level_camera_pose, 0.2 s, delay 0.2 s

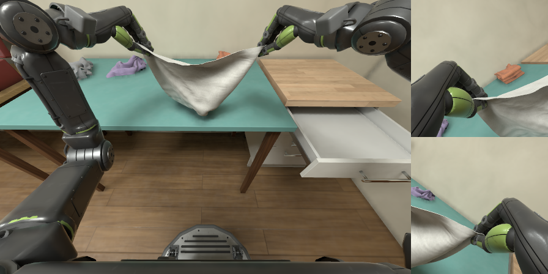R 153 118 429, -40 76 52, -30 -64 71, 0, tips 14 40 125, 22 49 125, 4 49 126, -13 47 122, -27 49 109. L -161 120 436, 38 76 52, -27 63 -73, 0, tips 13 -41 125, 20 -51 126, 3 -49 125, -13 -47 122, -28 -49 109. Base. Head 0 48. Camera 1174, 0 74 67, 100 0 0
R538530357460576552470436571000t500500500i500500500m500500500r500500500l500500500 L460530359538576552473563427000t500500500i500500500m500500500r500500500l500500500 B500500500 E500500

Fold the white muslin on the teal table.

R538519357t502522492i497488494m501493496 L460519359t504480492i500514495m501504498r500499500
